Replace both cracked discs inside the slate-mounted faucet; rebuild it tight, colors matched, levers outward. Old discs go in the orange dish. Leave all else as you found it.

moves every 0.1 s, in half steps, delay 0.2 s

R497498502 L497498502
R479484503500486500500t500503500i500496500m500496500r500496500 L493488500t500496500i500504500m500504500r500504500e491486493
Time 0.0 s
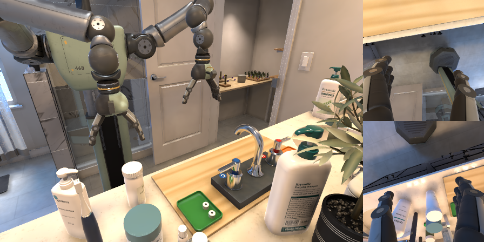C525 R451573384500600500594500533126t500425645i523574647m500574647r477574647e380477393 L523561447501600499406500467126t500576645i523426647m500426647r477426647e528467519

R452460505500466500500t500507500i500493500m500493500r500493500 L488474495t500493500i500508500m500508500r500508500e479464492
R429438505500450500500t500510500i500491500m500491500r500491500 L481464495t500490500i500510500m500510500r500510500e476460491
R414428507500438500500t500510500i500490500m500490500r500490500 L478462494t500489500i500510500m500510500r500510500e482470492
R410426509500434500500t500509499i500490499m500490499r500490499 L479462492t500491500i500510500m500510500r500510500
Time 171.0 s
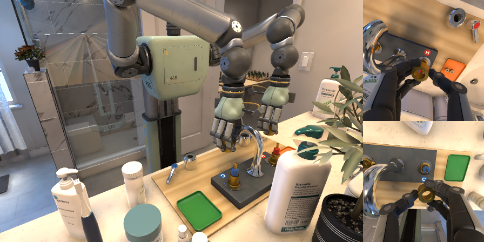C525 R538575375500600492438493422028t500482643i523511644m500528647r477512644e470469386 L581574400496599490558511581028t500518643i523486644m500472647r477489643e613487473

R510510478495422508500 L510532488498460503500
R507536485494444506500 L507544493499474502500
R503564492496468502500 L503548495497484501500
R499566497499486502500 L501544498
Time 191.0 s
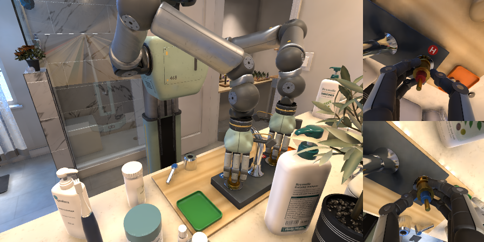C525 R542596368496600493454492412029t500480644i523515644m500527647r477514644e479487378 L586594395495600494567508574029t500520644i523488643m500473647r477487644e613498465

R495498497500608500500t500513495i500499500 L495498497500608500500t500485495i500500501m500515496r500499500
R495498497500608500500t500512495m500484496r500501500 L494498498500608500500t500488495i500499500m500514496r500499500e467476474
R494498498500608500500t500511496i500501500m500488497r500502500 L494498498500608500500t500490496i500498500m500513497r500498500
R493498500500608500500t500510497i500502501m500489498e495524490 L494498498500608500500t500491497m500512497e469490471
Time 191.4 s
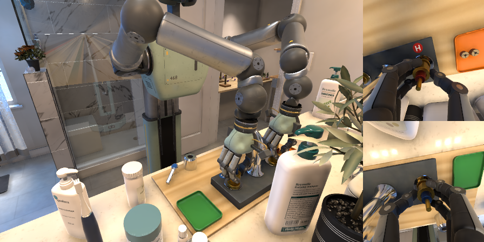C525 R542596367492600498404492473029t500480644i523514644m500527647r477512644e480493376 L586594394491600499600509502029t500520644i523488644m500473647r477488644e608492461

R493498500500608500500t500510497m500488498e494510494 L493498500500608500500t500492498i500498501m500515496r500498501e477504473
R493498500500606500500t500510497 L492498502500608500500e476502475
R493498500500606500500t500510497m500490498e487510491 L493498503500608500500i500498501e477504476
R492500502500608500500t500509497r500501501 L494498501500608500500e482506479
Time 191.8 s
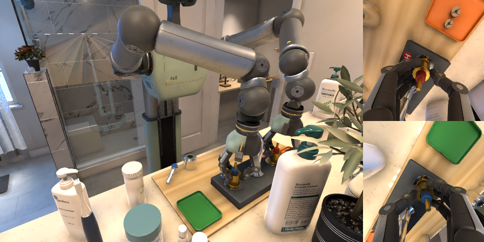C525 R542595367493600504415492552030t500479645i523515645m500526647r477514644e477497373 L586594393494600505569508428030t500521644i523486644m500473647r477486645e602490457

R492500502500608500500i500501500e478516486 L493498503502608501500t500492497m500513497e481502481
R493498503501608498500t500508497e479508489 L495498504502608501500t500493498m500512497r500499500e485502486
R492500505501608498500i500501500m500491497r500501500 L497498505500608500500i500499500
R494500506502606501500m500491498 L497500505500608500500e490498494
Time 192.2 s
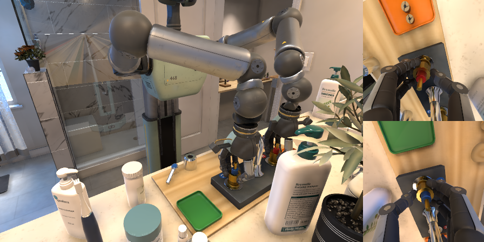C525 R541596366498600508480492598030t500478645i523516645m500526647r477515645e472499371 L585594393500600508495508401030t500522645i523485645m500474647r477485645e599490454

R494498506502606501500e481508493 L497500505500608500500e497500498
R496498507500608500500t500509497e482502495 L498498506502608501500e502500501
R497498508500608500500t500510497i500499500m500489497r500499500e484514492 L498498506500608500500t500491497i500501500m500513497r500501500
R497498508501608498500e487510494 L501500506500608500500e507500507
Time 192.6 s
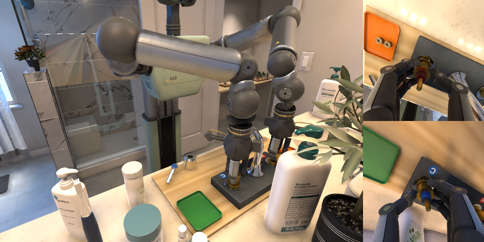C525 R541596366504600507556492582030t500478645i523516645m500527647r477516645e467501369 L585594393506600506424508436030t500522645i523484645m500474647r477485645e598488454

R497498508501610498500r500498500e494502498 L501500506502610501500
R500498507500610500500m500488497e498502499 L501500506501610503500
R502498508500600500500e508494503 L504498505499602502500
R501498506500564500500t500508498m500488497 L502498504500564500500
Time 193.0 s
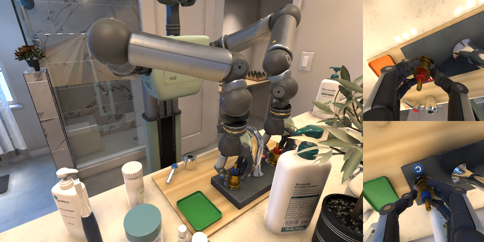C525 R540596367508600501599492515030t500479644i523515645m500527647r477515645e464502368 L584594394508600500401508511030t500522645i523485645m500474647r477485645e599485457

Rt500507498m500489497r500501500 L502500501500522500500t500492498m500512497
Ri500501500 L502500501
R501498503500500500500t500507498
hold
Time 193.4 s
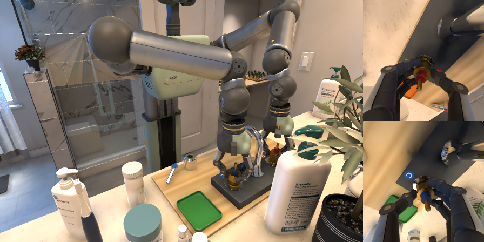C525 R540596367508600498597492477030t500479645i523515645m500527647r477514645e464502368 L584594394507600497413508548030t500522645i523485645m500475647r477485645e599483458

Rt500505498m500492498 Lt500494498m500508498
Rt500502499m500497499 Lt500498499m500503499
Rt500499500m500501500 L502500501500498500500t500501500m500499500
R501498503500498500500r500501500 Li500499500r500499500
R501498503500496500500i500501500m500501500 L501498503500496500500i500498500m500499500r500498500
R501500503500488500500t500499500i500502500m500501500r500502500 L501498503498488499500t500501500m500498500
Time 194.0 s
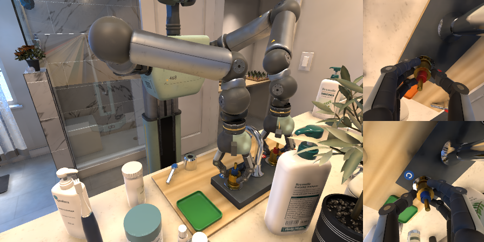C525 R540596367508600498597492477033t500477645i523516645m500528647r477515645e465502368 L585594394507600497412508547033t500524645i523485645m500474647r477485645e599483458

R499500502500474500500t500497500i500504500m500503500r500504500 L499498502498474499500t500502500i500496500m500497500r500496500
R500498500500442500500t500493500i500509501m500506500r500510501e502488504 L498500499500442500500t500506500i500491501m500494500r500490501
R500498500498410499500t500493500i500509501m500504500r500510501 L498498499500410500500t500506499i500490501m500497499r500490501
R498498499498396499500t500496500i500507501m500501499r500508501e511478509 L498498499500396500500i500492501m500500499r500492501
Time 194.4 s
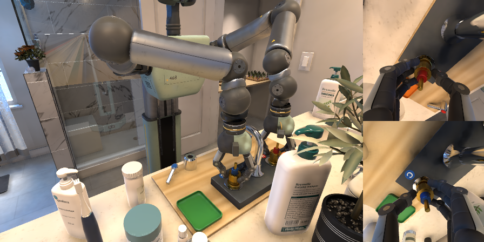C525 R540596367508600500599492493037t500475645i523519645m500530647r477518645e465500368 L585594394508600498406508533037t500526645i523482645m500472647r477482645e600485457

R498498499500394500500m500498500 L498498499499394497500t500501500m500502500
R502496501500392500500m500497500 L499500502499392497500m500502500
R502498501500390500500i500501500m500497500 L499498502500390500500r500498500
R502498501498392499500i500501500r500501500e536472521 L502498501500392500500t500499500i500499500
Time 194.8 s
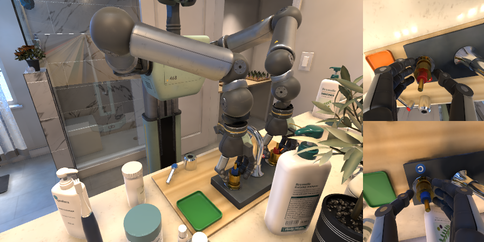C525 R541596367506600506576491565043t500470645i523527646m500531647r477527646e467496370 L585594393508600504410509457043t500531645i523473646m500470647r477473646e601492454

R503498502498394499500 L502500501499394497500e502518494
R502498504497392501500 L501500503499394497500e502510497
R501498503499390502500e537494516 L499496502498392499500e504506500
R501498503500392500500e527510506 L501498503500392500500e508510505
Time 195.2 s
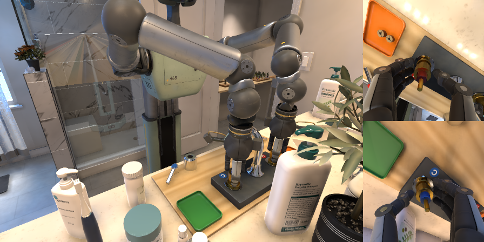C525 R541596367501600508505492600041t500470645i523528646m500529647r477528646e474489375 L585595393502600508470508405041t500530645i523472646m500471647r477472646e602496454

R501500503500394500500e525506509 L503500502500392500500e515516507
R501500503500392500500e526500512 L502498501500390500500e515510510
R501498506500390500500e521504508 L500498504500392500500
R498498506498390499500e516502508 L500498504499392497500e521518516
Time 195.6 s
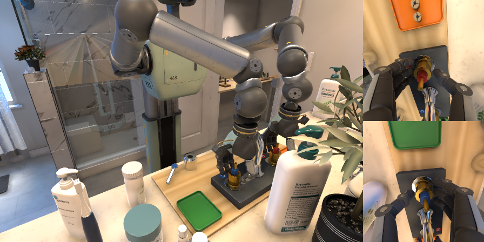C525 R541596366494600506431492572041t500470645i523528646m500529647r477528646e479489377 L586595393495600507549509413041t500530645i523472646m500471647r477472646e606497457

R498498506498392499500e513498506 L501500506499392497500e516510515
R497498505500392500500e510494506 L498498503500392500500
R498498503500390500500e505496503 L498498506500390500500
R498498503498392499500 L498500506500392500500e513508513
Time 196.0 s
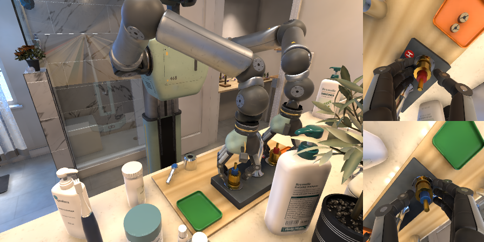C525 R542596367492600500400492498041t500470645i523528646m500529647r477528646e481488379 L586594393492600501597508476041t500530645i523472646m500471647r477472646e611500461

R498498503498394499500e494494501 L498498503500392500500
R495498504500392500500e488506492 L495496504501392498500e509512508
R494500501500392500500e487504491 L495498504501392498500e501500503
R494500501500392500500 L496500502499392497500
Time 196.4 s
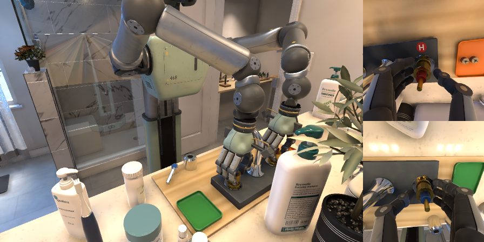C525 R542596368495600494433492426041t500470645i523528646m500529647r477528646e479487378 L586594394493600495583509554041t500530645i523472646m500471647r477471646e614502465

R494498501500400500500 L496498502498400499500e498500496
R496496502498436499500 L496498502500436500500
R498498503498478499500 L499498502500476500500
hold
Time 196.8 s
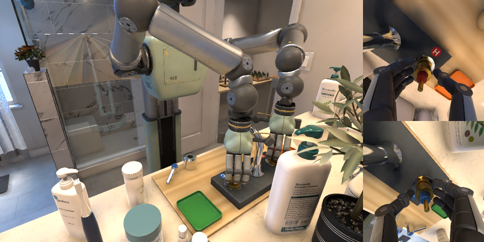C525 R541596368500600492502492400041t500470645i523528646m500529647r477528646e476483379 L585594394498600492524508597041t500530645i523472646m500471647r477471646e614501465

hold
Rt500502500i500499500m500498500r500499500 Lt500498500i500501500m500502500r500501500
Rt500505500i500496500m500494500r500495500 L498498503500502500500t500495500i500504500m500505500r500504500
Rt500505500 Lt500495500m500505500r500508500
